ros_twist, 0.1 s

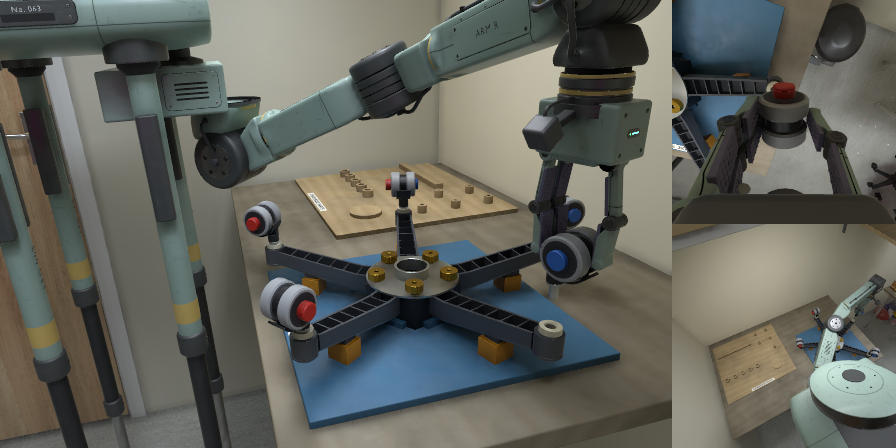R 550 -570 205, 0 1 -100, 29 -96 -1, 49. Base. Camera 197 -978 419, 21 91 -35, 97 -25 -6

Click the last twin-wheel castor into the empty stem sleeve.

twist: {linear: {x: 0.007, y: -0.007, z: -0.024}, angular: {x: 0.00, y: 0.00, z: 0.00}}
gripper: {position: 0.040}
cmd_vel: {linear: {x: 0.000, y: 0.000}, angular: {z: 0.00}}
